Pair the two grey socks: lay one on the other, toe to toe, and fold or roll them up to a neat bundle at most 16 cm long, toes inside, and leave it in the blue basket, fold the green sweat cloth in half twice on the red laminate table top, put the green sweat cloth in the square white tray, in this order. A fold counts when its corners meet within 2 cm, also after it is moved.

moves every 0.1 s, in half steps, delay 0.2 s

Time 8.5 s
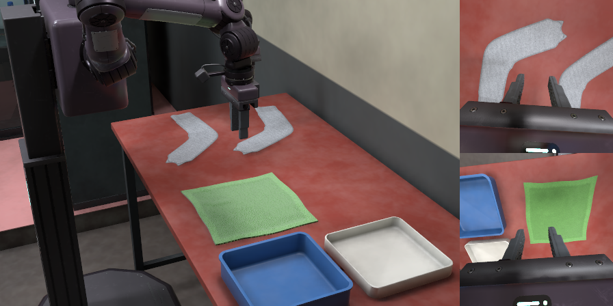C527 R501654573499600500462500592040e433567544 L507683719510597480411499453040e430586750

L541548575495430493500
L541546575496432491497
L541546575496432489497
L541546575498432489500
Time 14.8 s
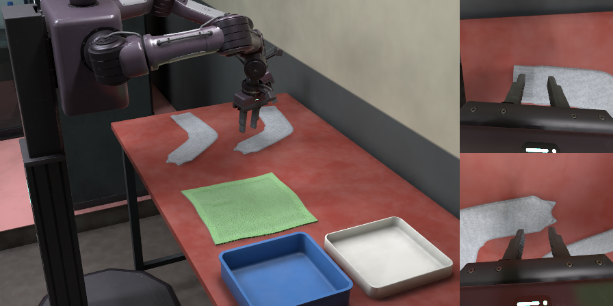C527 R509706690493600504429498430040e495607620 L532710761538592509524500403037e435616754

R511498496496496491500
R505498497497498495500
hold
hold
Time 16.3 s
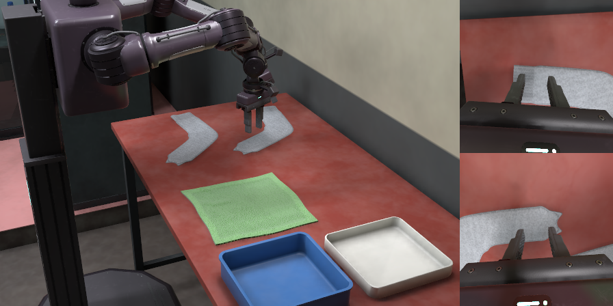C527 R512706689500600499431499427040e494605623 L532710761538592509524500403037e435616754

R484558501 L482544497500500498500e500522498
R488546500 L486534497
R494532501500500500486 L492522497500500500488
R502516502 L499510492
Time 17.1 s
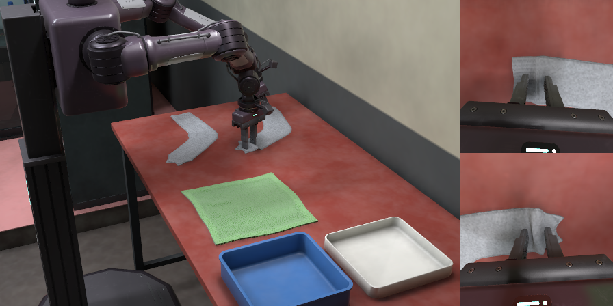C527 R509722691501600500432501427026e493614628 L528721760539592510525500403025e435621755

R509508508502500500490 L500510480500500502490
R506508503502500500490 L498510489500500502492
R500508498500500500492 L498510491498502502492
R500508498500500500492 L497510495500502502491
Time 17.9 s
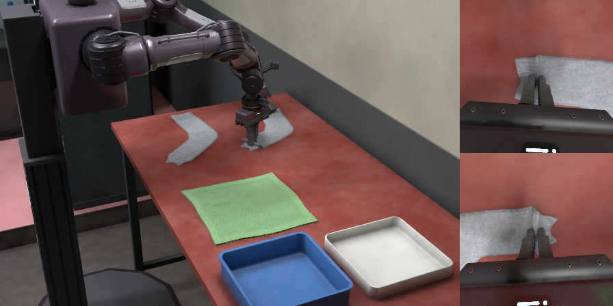C527 R512722694501600501432501427006e492615631 L529721756539592510525500403006e436621754

hold
hold
L494510497
hold
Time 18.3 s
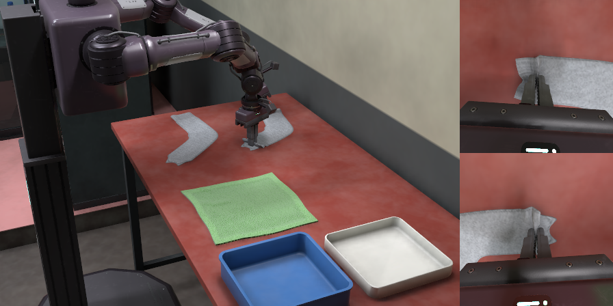C527 R512722694501600501432501427003e492615631 L529721756539592510525500403004e436621754

hold
R495484495498496502500 L489480496499496508490
R491458492498492502500 L479450492496492511500
R484436489500490500500 L466424488496490513500
R471424482500490500500 L444420482495490515500
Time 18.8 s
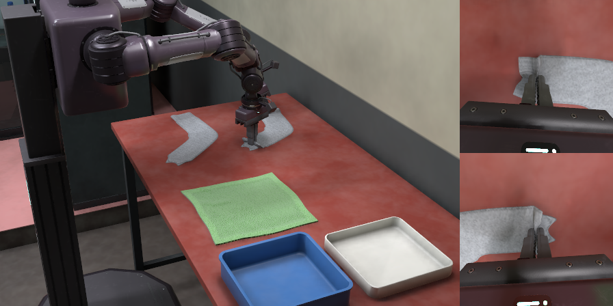C527 R511720694500600500433500425003e492614630 L528718756536593510527500404003e436620754

R462426477500490500500 L431426479495488515500
R458434474500488500500 L423436478495488517500
R452444471500488500500 L419446477495488517500e475464516
R449448470500488502500e499462471 L417454477493488517500e470468517
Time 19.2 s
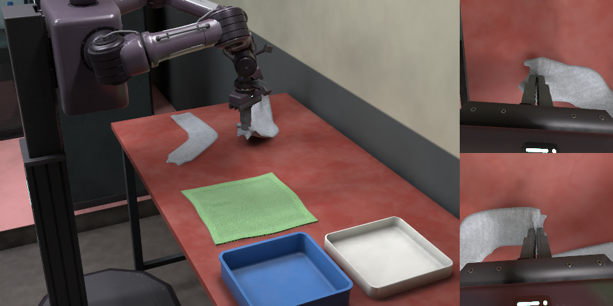C527 R504703689501600501440501420003e494602621 L514701752523597508535500406003e429608760

R445454468500488502500 L413460474493488517500
R439458468500488500500 L411464474493488517500
R435466468500488500500 L409470475493488515500e465476516
R435472468498488500500 L409476475493488515500e465470512
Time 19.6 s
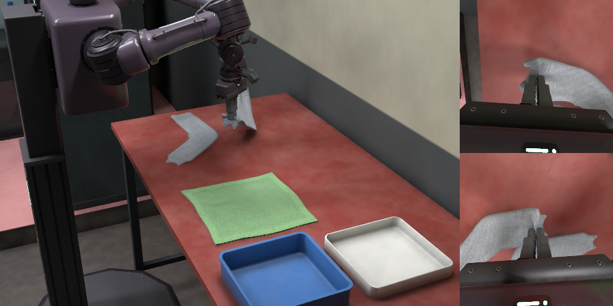C527 R494694684501600501447501415003e494596615 L498693748513599505542499409003e422603764

R440484471498490502500 L419484477493490515500e472484511
R451494479500492502500 L436494482494492511500e478490508
R474500489 L463500489e489492502
R492500497 L487500494499498504500
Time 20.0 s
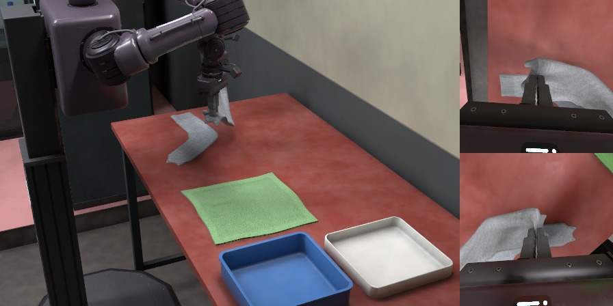C527 R480689678501600500454501411003e493592610 L480689743502600501549500413003e413598768

hold
L500498498500500500500
hold
hold
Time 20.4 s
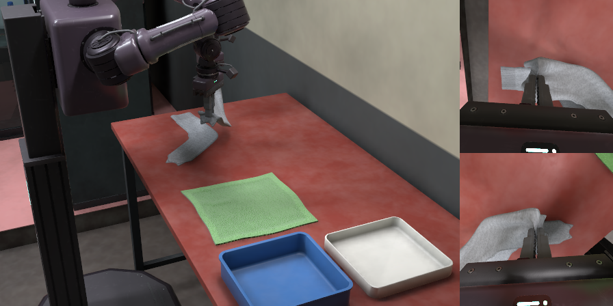C527 R478689677500600500455500411003e493592610 L477689742500600500551500414003e412597769

hold
hold
hold
R476524498 L478524496
R452550497 L456550494
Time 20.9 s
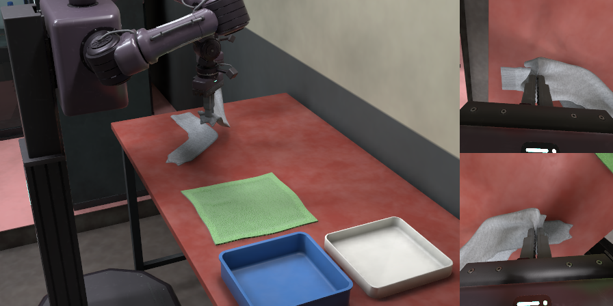C527 R478689677500600500455500411003e494592610 L477689743500600500550500414003e411597769

R442562497 L444560496
R443562498e498534542 L443562498
R448564497 L446564496
R450566497500500500500 L450564495
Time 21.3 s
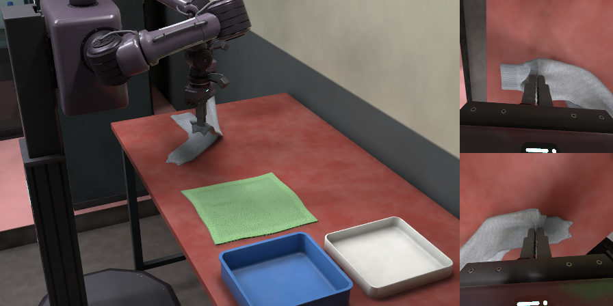C527 R470698677500600500455500411003e494597615 L470698742500600500550500414003e407601772

R458566496 L458564496e484540511
R468560496 L468562498e490542508
R478552496 L480552498
R489540496500500500510 L488538498500498500510
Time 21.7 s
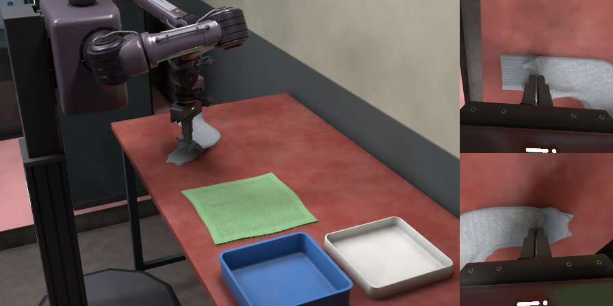C527 R459714677500600500455500411003e494608625 L458714742500600500550500414003e402611775

R493524495500500500506 L492524499500500500506
R496512491500500500519 L493512503500500500519
R492504486 L490510508
R491504482500500500531 L489508514500500500528
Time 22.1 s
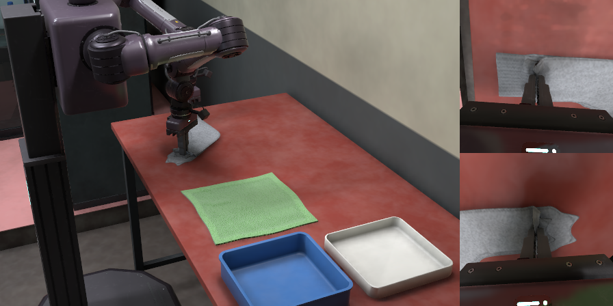C527 R457721677501600500454500411003e493612627 L456720742501600500551500414003e402613775

R493504484 L487506516
R493504482500500500531 L487506516500500502540
R493504482 L490506512e487510504
R493504482500500502517 L490504510502500500525
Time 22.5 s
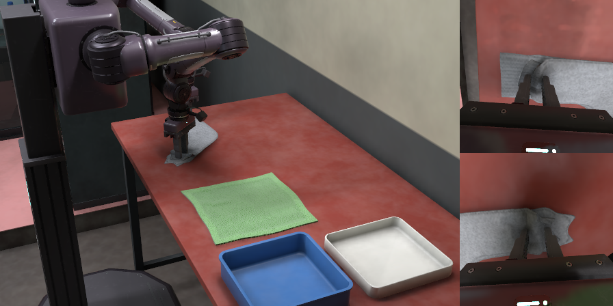C527 R455721674501600500454501411033e494612626 L454721744501600500551499414024e399614776

R493504480 L490504510
R493504482500500500512 L492504511500500500512
R493506482503500496500 L489504514496500499500
R495506485507500495500 L492506511492500497500
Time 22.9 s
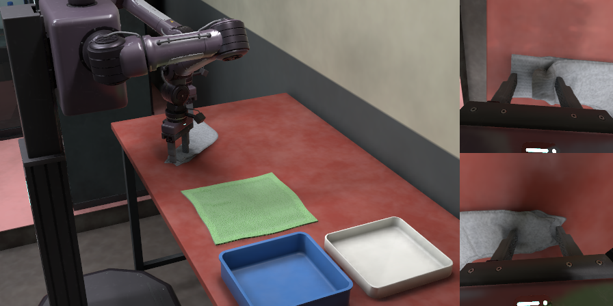C527 R454721671500600501454501411071e495613623 L453721748501600500550499414070e394615777

R494504487 L493506507
R498504491500500500485 L496508501498500500485
R500504498 L499508494
R503504505498500500470 L504506489498500500470
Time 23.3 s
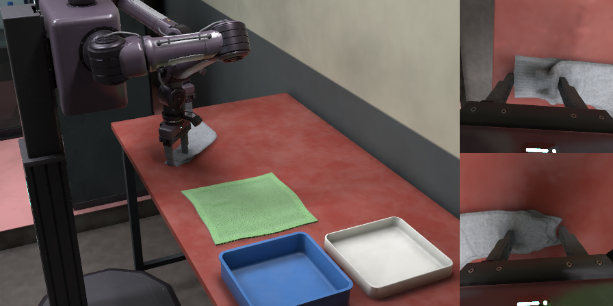C527 R453722669503600505454506411075e495613622 L452721749503600496550495414074e391615778

R506504511500500500500 L507506483
R509502516500500500463 L508506481498500500460
R508502512 L508504479498500500466
R506502509500500500490 L508504481498500500465
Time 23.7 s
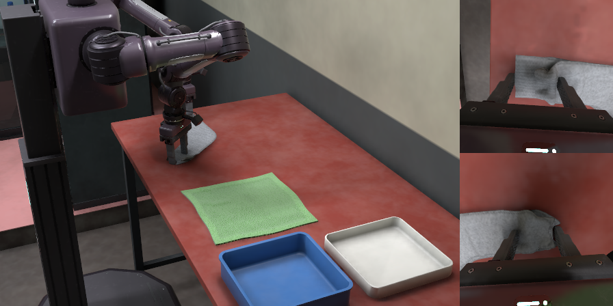C527 R454722672503600505454506411046e495613623 L453721748503600497550496414057e394615777

R508502512500500500490 L508504481
R508502514500500500490e496496509 L507502483498498500490
R508502514498500500490 L507502483498498500492
R508502514498500500491 L507502483500500500494
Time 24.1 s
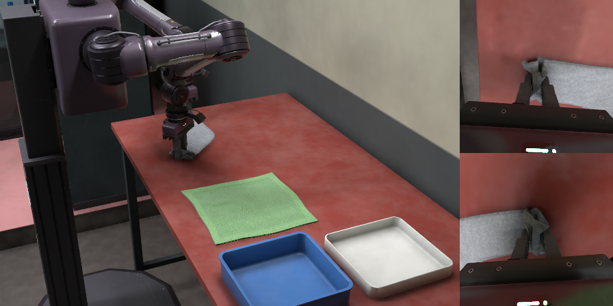C527 R455721674503600505454506411020e495613624 L455721744503600496550495414015e396616777

R505502505500500502495
R502502500500500500495
R500502498500500500500
hold
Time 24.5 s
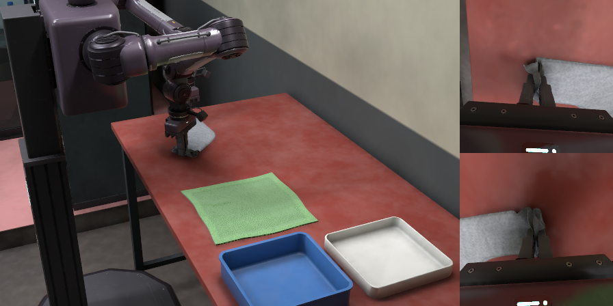C527 R457721677503600505455505411006e494612625 L456721742503600496551495414008e398616777

hold
R513466521502500498500
R524430545504500499500
R527428554505500497500
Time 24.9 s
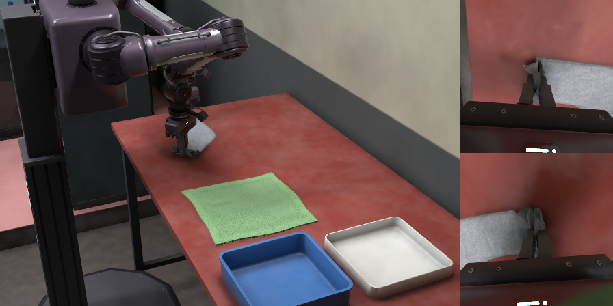C527 R457721677503600505455505411006e494611625 L456721742503600496551495414008e398616777

R525448551505500497500
R524474549505500497500
R524498547505500497500e492498519
R522522545507498497500e491512525
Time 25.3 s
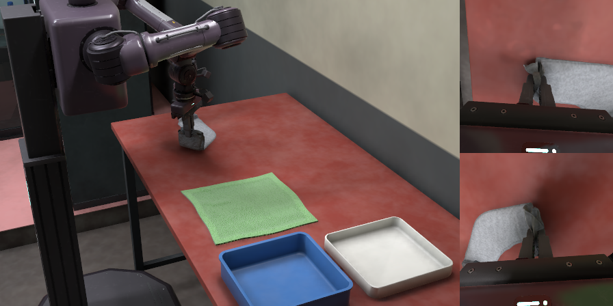C527 R462708688505600508455509411006e493605626 L456721742503600496551495414008e398616777

R523538543e491526529
R521548540504500499500e491534529
R518552536505500497510e491536525
R509538518504500499508e496528513
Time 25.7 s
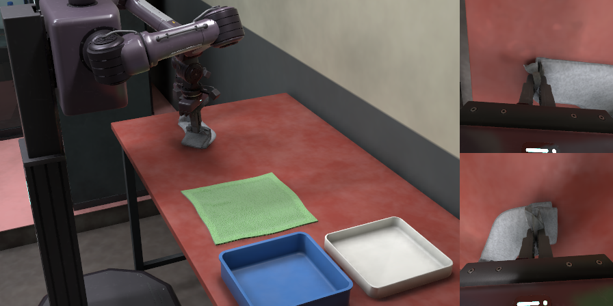C527 R467712698506599511455513411006e491607632 L456721742503600496551495414008e398616777

R498518498502500498522e500510502
R496506489
R496504489500500500531
R496502487
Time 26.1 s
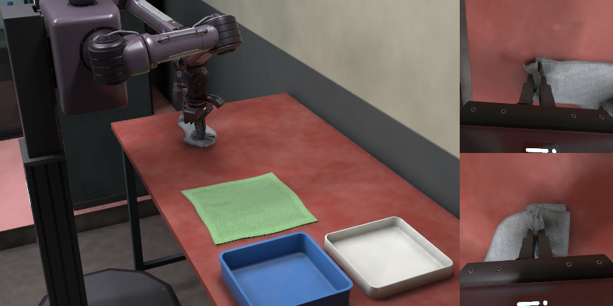C527 R470720703507599513455515412009e489612635 L456721742503600496551495414008e398616777

R494498487500500500531
R494484487
R497468485500502500521
R502454468500508500500
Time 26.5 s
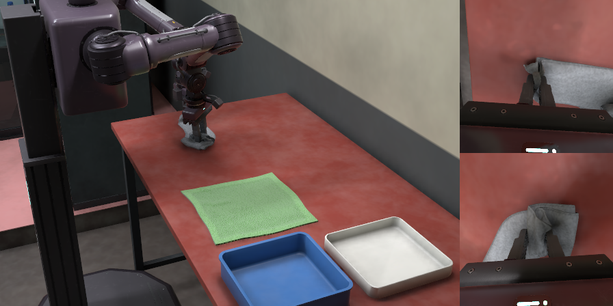C527 R469719702507599513455515412036e490612634 L456721742503600496551495414008e398616777

R508446443498518502513
R514450413497546504500e523472431
R518460391495572505512e523480421 L501502496500500500500
R517470383495582505500e520490414
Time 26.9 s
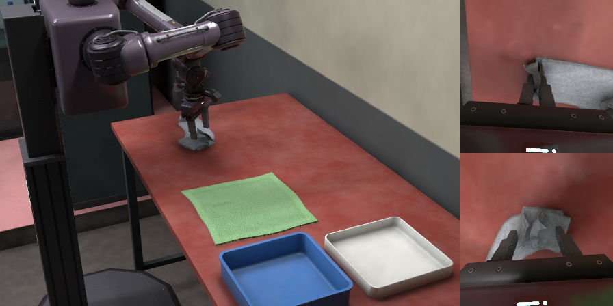C527 R470710695508599512449514415070e493607627 L456721742503600496551495414008e398616777

R518478381495584507508e518500402 L498504498
R520482382497586508500e512502390
R520484380497586508500e504502381
R518488377498584510500e489506372 L498502498
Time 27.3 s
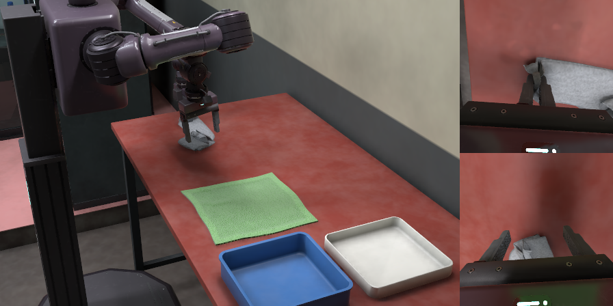C527 R473703670508600505410509457090e497604607 L456721742503600495551495414008e398616777

R518490381498582510500e477508368
R515492397501572508500e465510378
R513494419501558504500 Le509498498
R506496456500532502500
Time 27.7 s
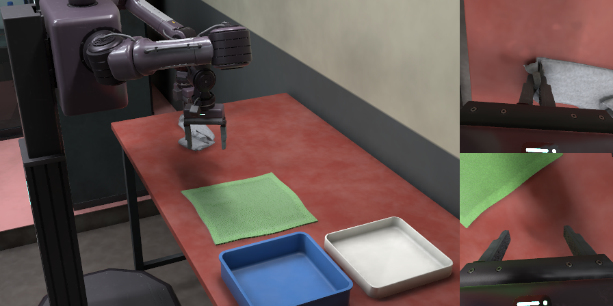C527 R478700642502600500404502526090e493605572 L456721742503600496551495414008e398616777

R502498488
R500500500
R498500502500500500500
hold
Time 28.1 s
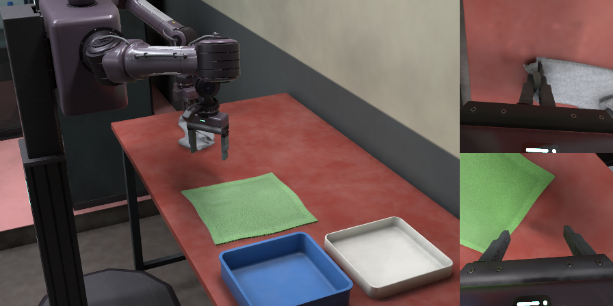C527 R479700633500600500411500545090e490606565 L456721741503600496551495414008e398615776

hold
hold
hold
L503460462500518500500
L505416426502536500500
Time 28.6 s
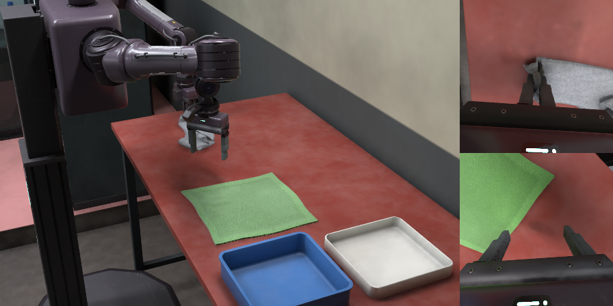C527 R479700633500600500411500545090e489606565 L456721741503600495551495414008e398615776

L508404410504542501500
R499498496 L508416410504544501500e560454474
L508436414502542500500
L507456418502540500500
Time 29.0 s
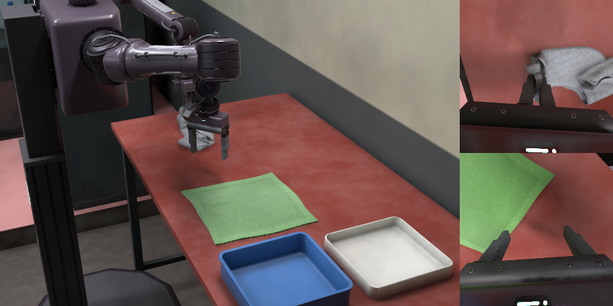C527 R479700634500600500411500545090e490606565 L457708729502600496531496405008e403610775

L506478420502540502500
L508494424502538500500
L508512424500536500500
L505526426500536500500
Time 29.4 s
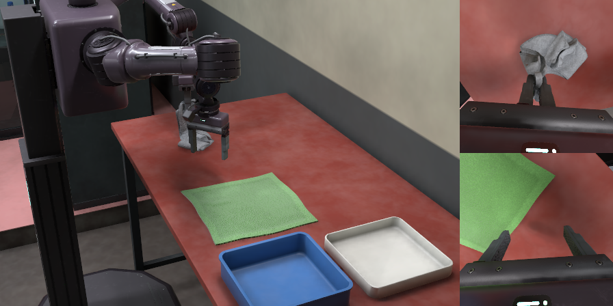C527 R480700633500600500411500545090e489606565 L459698709500600498497498400008e421603765

L504538432502534498500
L506546434502534498500e563518442
L506552434500534498500
L505550440500530498500
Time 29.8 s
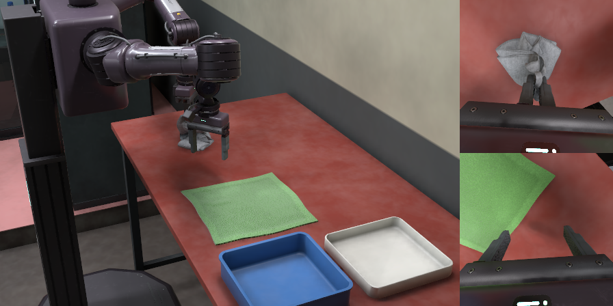C527 R480700633500600500411500545090e489606565 L461703695500600499474499403008e432605757

L504528468500518500500
L506502501
L509484526
L515480541
